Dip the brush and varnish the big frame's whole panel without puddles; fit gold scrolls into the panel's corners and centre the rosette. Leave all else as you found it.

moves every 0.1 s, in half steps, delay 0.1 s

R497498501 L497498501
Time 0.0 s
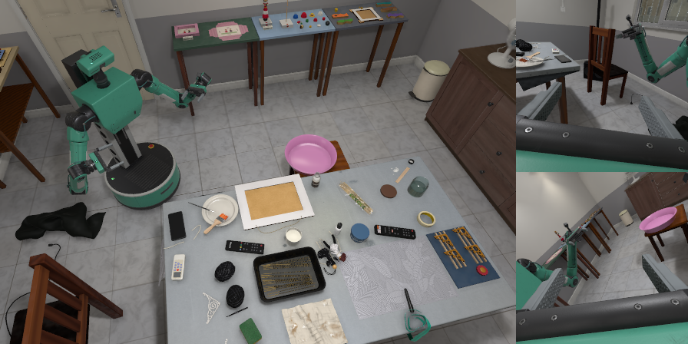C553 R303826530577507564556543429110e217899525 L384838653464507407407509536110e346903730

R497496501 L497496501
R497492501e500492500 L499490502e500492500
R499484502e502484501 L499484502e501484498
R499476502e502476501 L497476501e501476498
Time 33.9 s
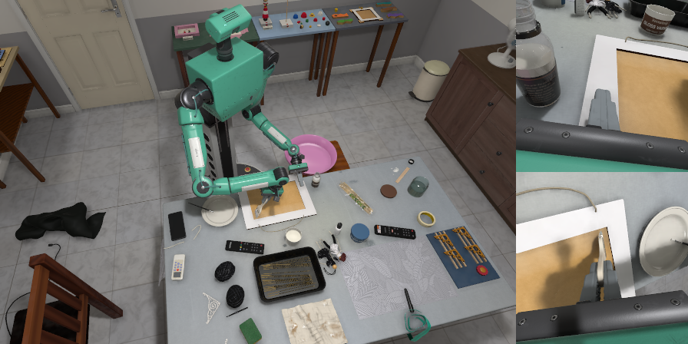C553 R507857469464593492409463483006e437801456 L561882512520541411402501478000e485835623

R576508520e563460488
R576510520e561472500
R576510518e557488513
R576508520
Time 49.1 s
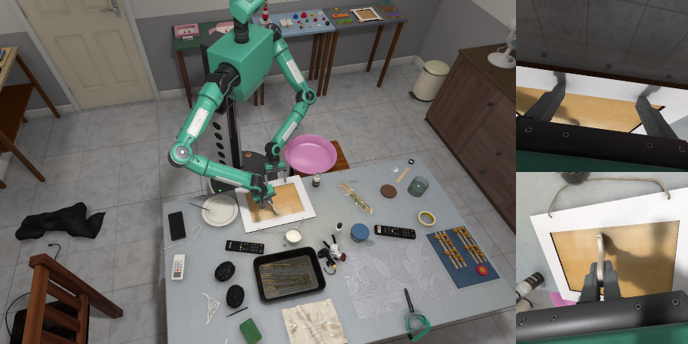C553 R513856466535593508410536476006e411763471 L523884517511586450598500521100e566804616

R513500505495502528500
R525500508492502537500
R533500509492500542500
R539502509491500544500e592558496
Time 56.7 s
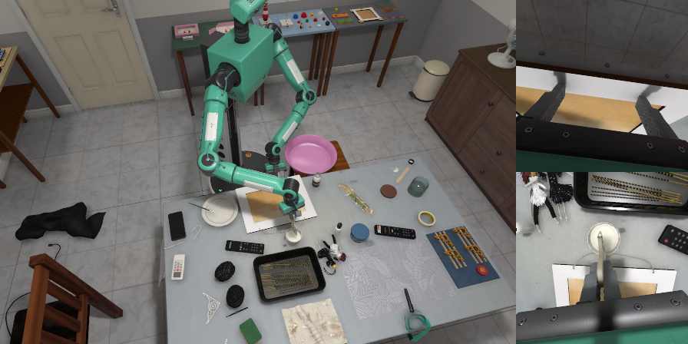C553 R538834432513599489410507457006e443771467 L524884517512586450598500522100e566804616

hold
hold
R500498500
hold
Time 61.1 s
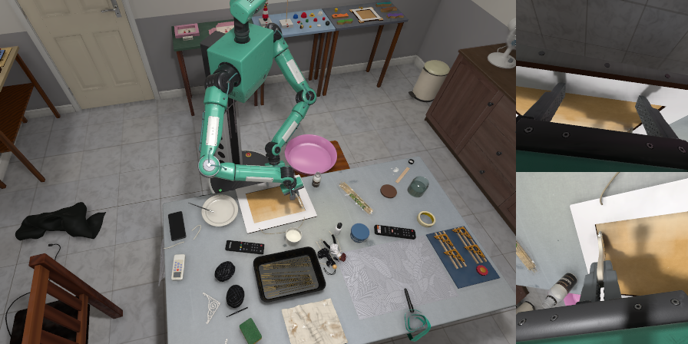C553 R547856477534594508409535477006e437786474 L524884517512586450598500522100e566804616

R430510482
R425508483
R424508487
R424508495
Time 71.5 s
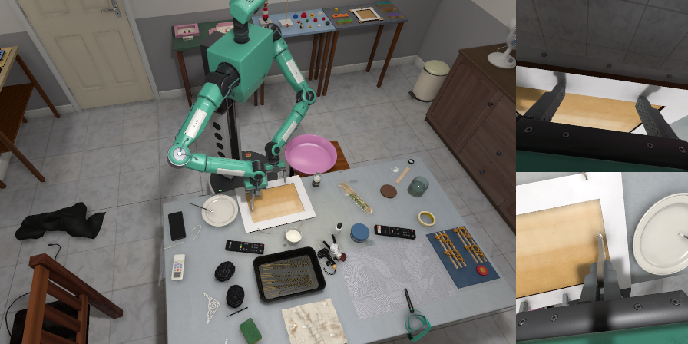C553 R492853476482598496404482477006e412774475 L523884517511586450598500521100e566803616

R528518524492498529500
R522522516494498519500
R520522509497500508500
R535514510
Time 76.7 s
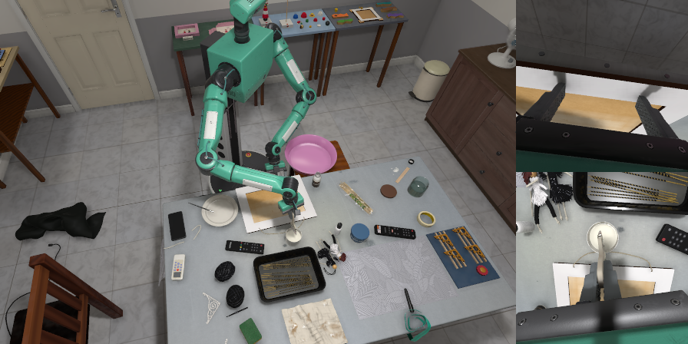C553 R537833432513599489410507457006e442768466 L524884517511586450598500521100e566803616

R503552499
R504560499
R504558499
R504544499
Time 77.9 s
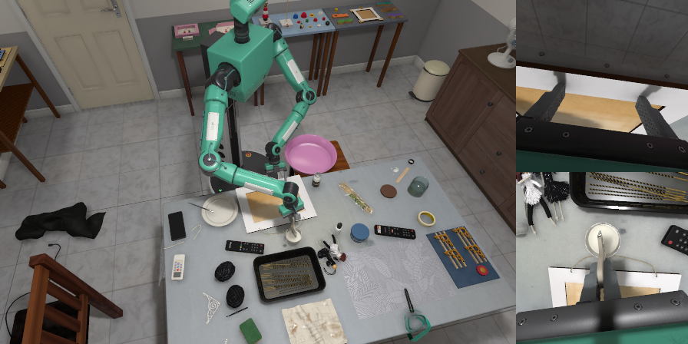C553 R538837432513599489410507457006e443770466 L524884517511586450598500521100e566803616

R498476499
R500490500
hold
hold
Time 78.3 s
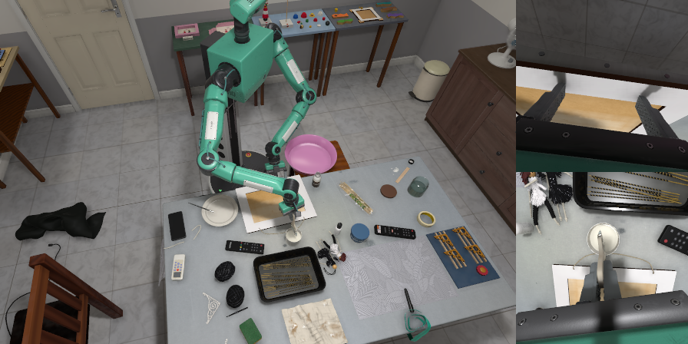C553 R538834431513599489410507457006e443769466 L524884517511586450598500521100e566803616

hold
hold
hold
hold
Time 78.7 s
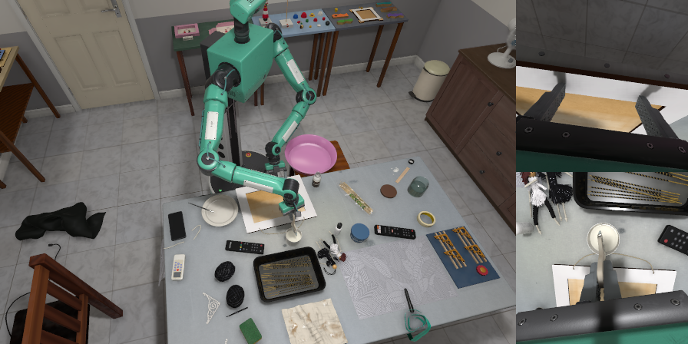C553 R538834431513599489410507457006e443769466 L524884517511586450598500521100e566803616

hold
hold
R499498502
hold
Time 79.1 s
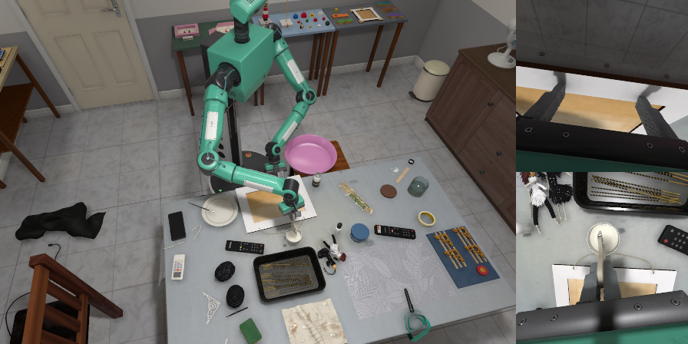C553 R538834432513599489410507457006e443769466 L524884517511586450598500521100e566803616

R500496500
hold
hold
hold
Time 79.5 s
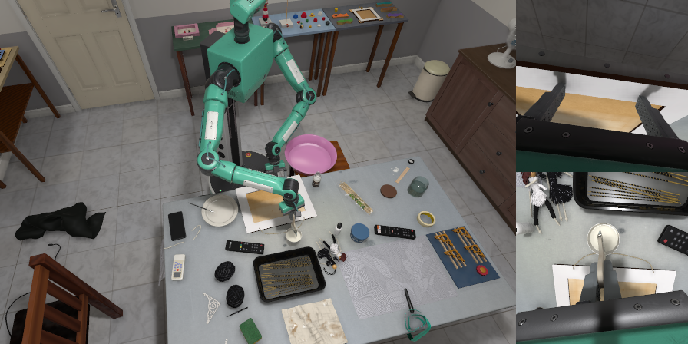C553 R538834431513599489410507457006e443769466 L524884517511586450598500521100e566803616

hold
R499498502
hold
R500498500
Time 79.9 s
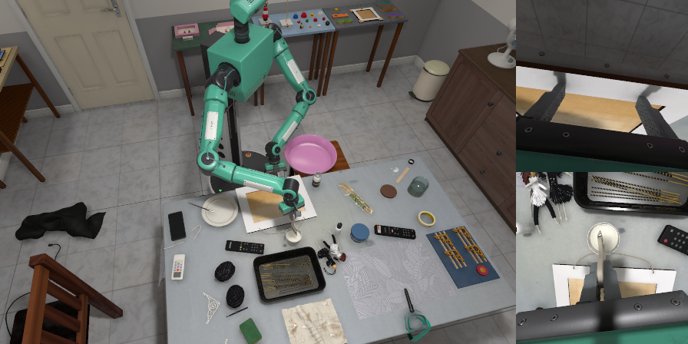C553 R538834432513599489410507457006e443769466 L524884517511586450598500521100e566803616

R500498500
hold
hold
R500496500
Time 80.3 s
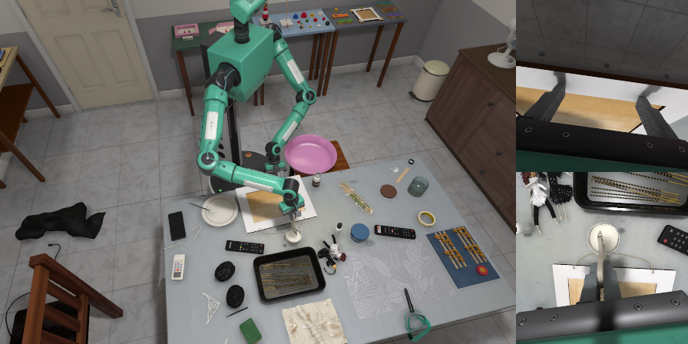C553 R538833431513599489410507457006e443769466 L524884517511586450598500521100e566803616

hold
hold
hold
hold
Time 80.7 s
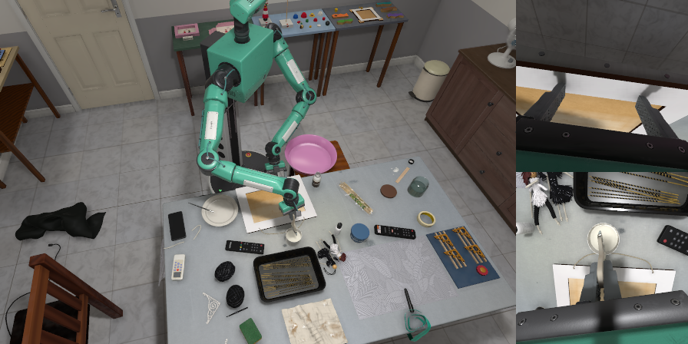C553 R538833431513599489410507457006e443768466 L524884517511586450598500521100e566803616

R502498507
R506496532503502497500
R510494558506504496500
R513492585509506492500
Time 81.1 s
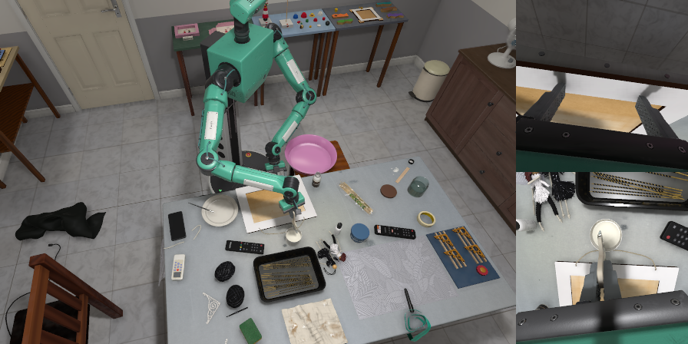C553 R539833437515599491410510459006e441769466 L524884517511586450598500521100e566803616

R518490601511508491500
R520492608511508491500
R520492608511508491500
R519494610511508491500
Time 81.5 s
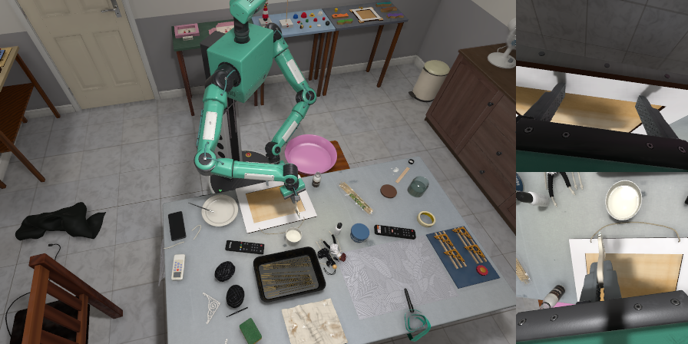C553 R543831459521598497408518465006e439770467 L524884517511586450598500521100e566803616

R518498608513508492500e506508502
R514518594513508492500e502516505
R510542577511508491500
R504574556510506491500
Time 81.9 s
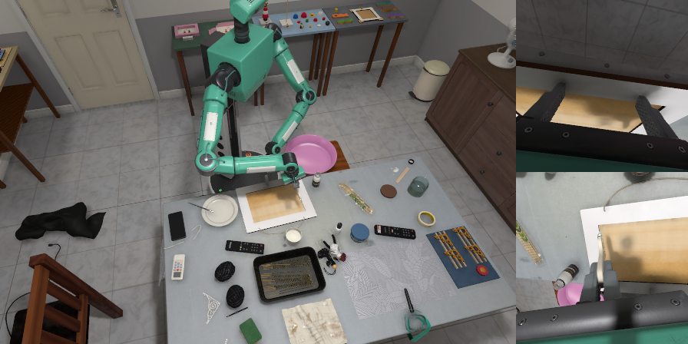C553 R546835478526596504408526472006e439774468 L524884517511586450598500521100e566804616

R502592539509506492500
R498584525506506494500
R499558516504504495500
R499528508
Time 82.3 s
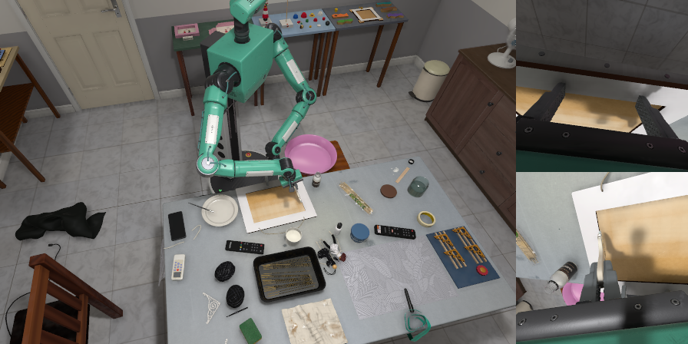C553 R546851484531595508408532477006e438781471 L524884517511586450598500521100e566803616

hold
hold
hold
hold
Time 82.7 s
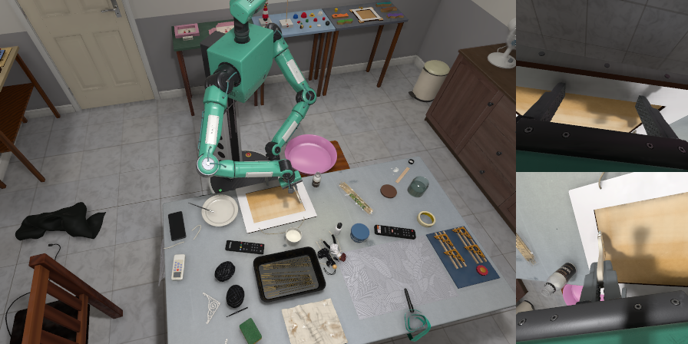C553 R546852485531595508408532477006e438781471 L524884517511586450598500521100e566803616

R500498500
hold
R500498500
hold
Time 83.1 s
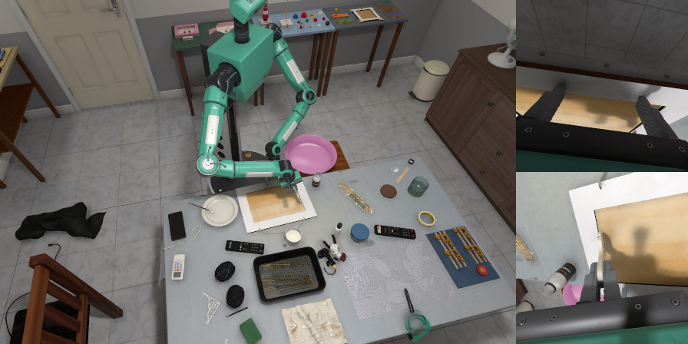C553 R546852485531595508408532477006e438781471 L524884517511586450598500521100e566803616

hold
R504516499
R506532500
R494532500
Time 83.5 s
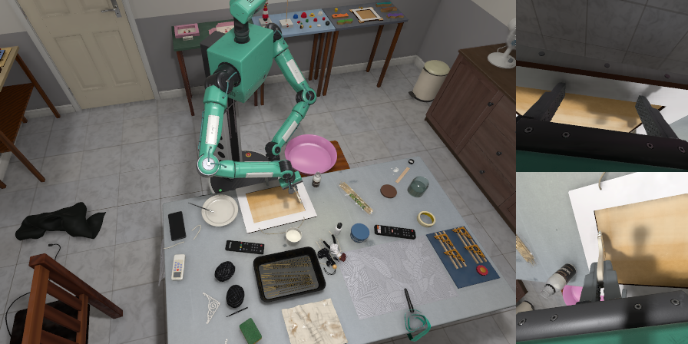C553 R547855484531595508408532477006e439783472 L524884517511586450598500521100e566804616

R476518496501500498500
R454512493
R437510493
R429508499
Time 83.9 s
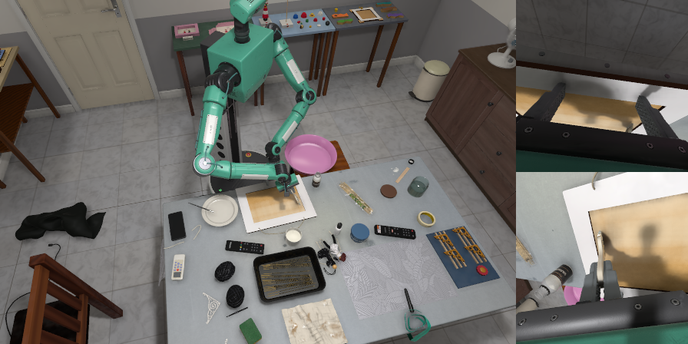C553 R540857483536593509410537478006e431780472 L524884517511586450598500521100e566803616

R428508507
R428508511
R428508513
R427508509
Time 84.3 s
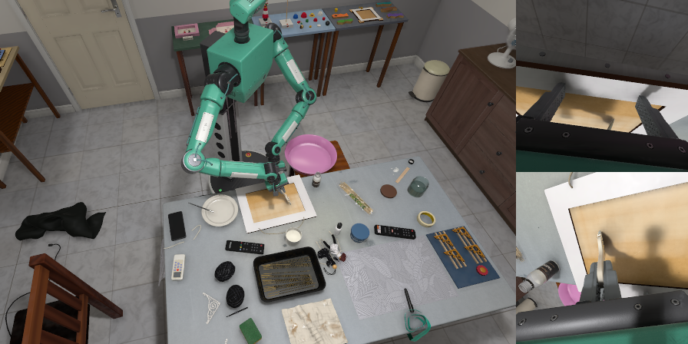C553 R527857485536593508410537478006e421773471 L524884517511586450598500521100e566803616

R428508505
R429508497
R429508491
R429508486
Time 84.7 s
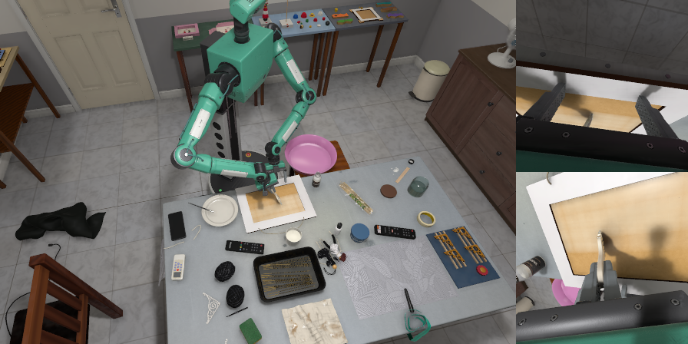C553 R514857484536593509410537478006e412763471 L524884517511586450598500521100e566804616

R427508484499500510500
R427508484
R429508484
R429508484
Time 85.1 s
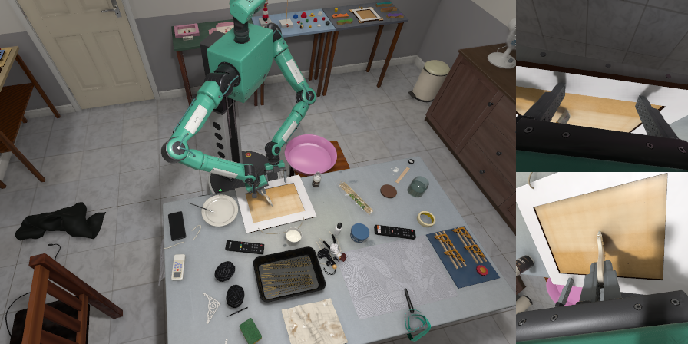C553 R501857481536593509410537478006e406752472 L524884517511586450598500521100e566803616

R427508484
R425508483
R427508484
R427508484
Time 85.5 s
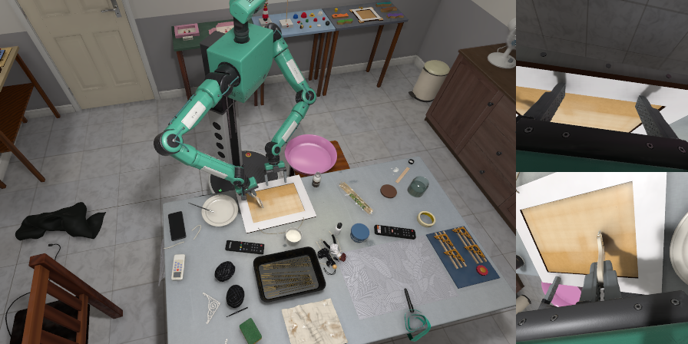C553 R488857478536593509410537478006e402741473 L523884517511586450598500521100e566803616

R432506483
R437506485
R451506488
R468508493
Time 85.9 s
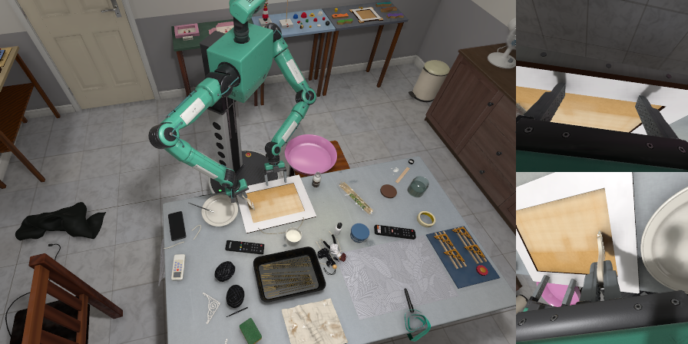C553 R477857475536593509410537478006e400733473 L523884517511586450598500521100e566803616

hold
hold
hold
R500504500497500520500
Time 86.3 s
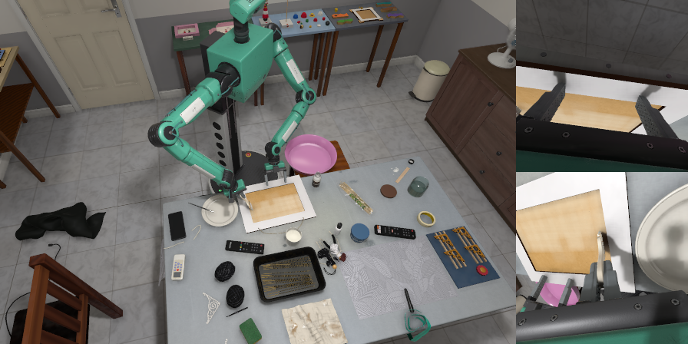C553 R476857475536593509410537478006e400733474 L523884517511586450598500521100e566803616

R513502505494500530500
R525500507491500539500
R533502509491500544500
R537506508491500545500
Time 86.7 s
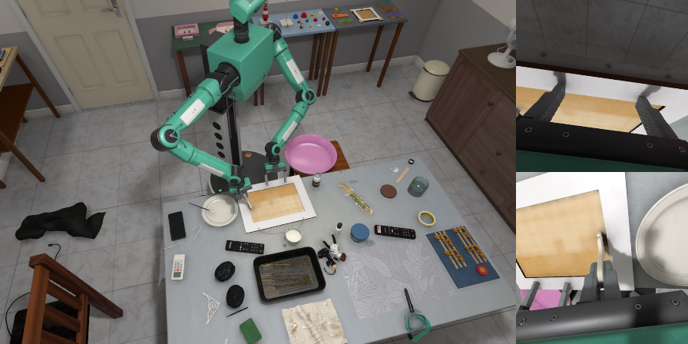C553 R482855477514599503404515476006e402742472 L523884517511586449598500521100e566804616

R541510510490500543500e553610488
R543514510490500543500
R545516511491500539500
R547520512492500535500
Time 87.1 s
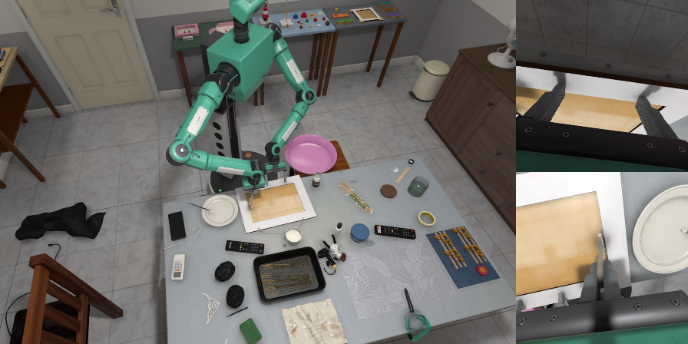C553 R490855479482598495404482477006e415765470 L523884517511586450598500521100e566803616

R549520512494498530500
R554516514497498514500
R562510517
R568508519
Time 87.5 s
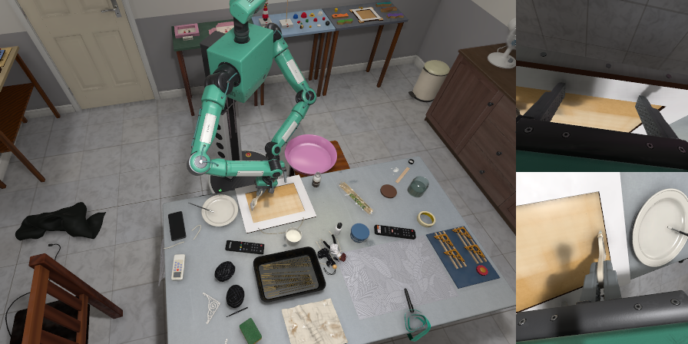C553 R500857481465593491409464478006e432779471 L524884517511586450598500521100e566803616

R571508520
R573508521
R573506521
R575506521
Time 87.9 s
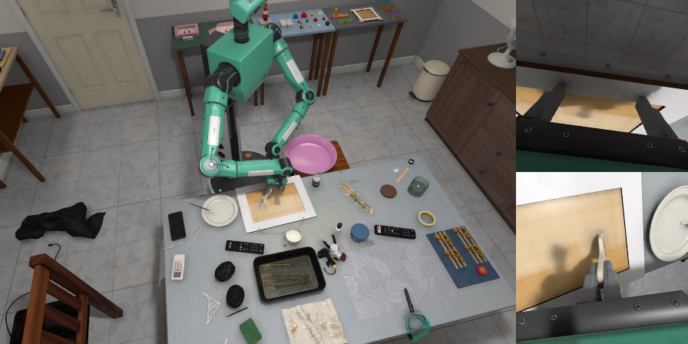C553 R513857484465593491409464478006e444786473 L524884517511586450598500521100e566803616

R573506521
R573506521
R573508521
R569506526
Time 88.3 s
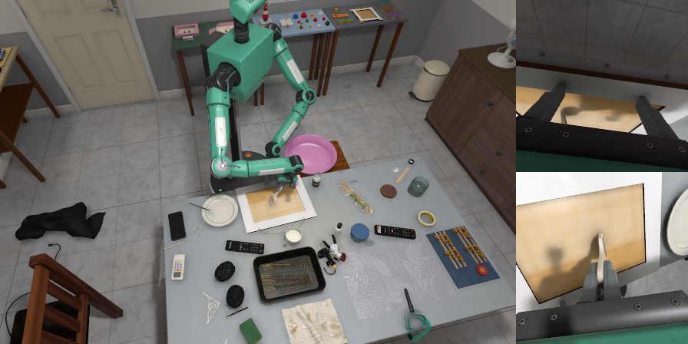C553 R527857488465593491409464478006e456791476 L524884518511586450598500521100e566803616

R566506535
R562506542503500491500
R558506547
R557506549
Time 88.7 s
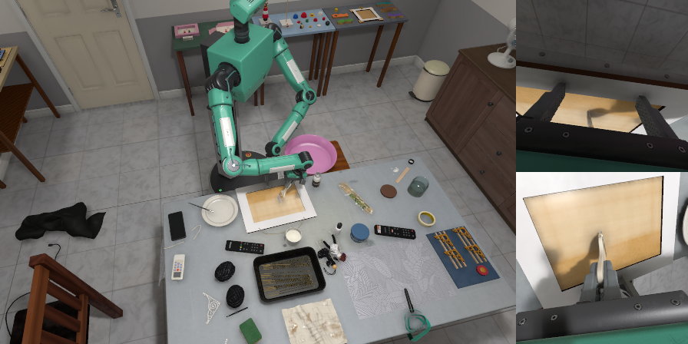C553 R539857495465593491409464478006e468794480 L524884518511586450598500521100e566803616

R558506547
R562506540
R566506531
R570506524
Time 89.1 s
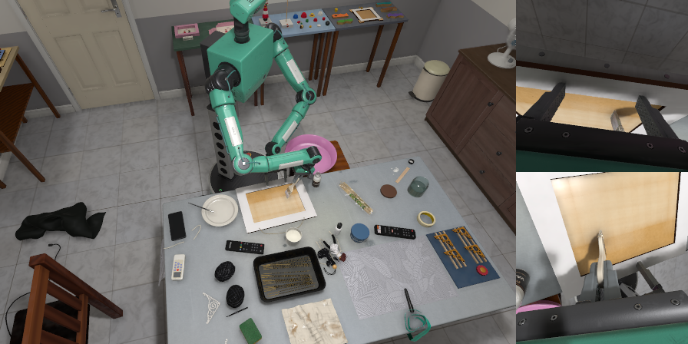C553 R551857503465593491409464478006e480796486 L524884518511586450598500521100e566803616

R569506519
R562506517
R549506512
R531506508
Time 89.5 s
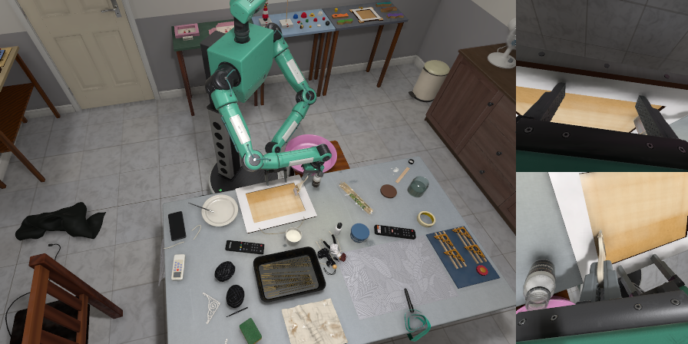C553 R562857506465593492409464478006e491796491 L524884518511586450598500521100e566803616

hold
hold
hold
R494504500504500482500
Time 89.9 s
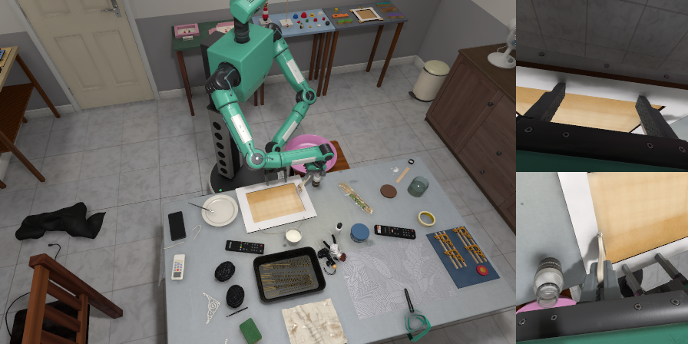C553 R563857506465593492409464478006e492796492 L524884518511586450598500521100e566803616

R482500496507500473500
R468500493511500462500
R460500493510500457500
R456504493511500455500
